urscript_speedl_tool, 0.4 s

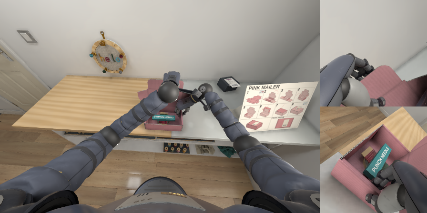R 138 576 412, 0 100 1, -100 0 -9, 3, tips 16 38 123, 20 57 125, 5 55 125, -12 53 122, -28 54 110. L 78 368 456, 9 87 49, -16 50 -85, 43, tips 15 -18 125, 21 -76 125, 4 -76 126, -13 -76 121, -27 -78 109. Base. Head 0 50. Camera 632, 0 77 64, 100 0 0

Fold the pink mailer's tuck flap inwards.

speedl(in_tool([0.000, 0.000, 0.000, 0.00, 0.00, 0.00]), a=5) # right
rq_move(255) # right
set_thumb([0.000, 0.000, 0.000]) # right
set_index([0.000, 0.000, 0.000]) # right
set_middle([0.000, 0.000, 0.000]) # right
set_ring([0.000, 0.000, 0.000]) # right
set_little([0.000, 0.000, 0.000]) # right
speedl(in_tool([0.012, 0.087, -0.022, 0.00, 0.00, 0.00]), a=5) # left
rq_move(141) # left
set_thumb([0.000, 0.000, 0.000]) # left
set_index([0.000, 0.000, 0.000]) # left
set_middle([0.000, 0.000, 0.000]) # left
set_ring([0.000, 0.000, 0.000]) # left
set_little([0.000, 0.000, 0.000]) # left
set_base([0.000, 0.000, 0.000])
set_head([0.00, 0.00])
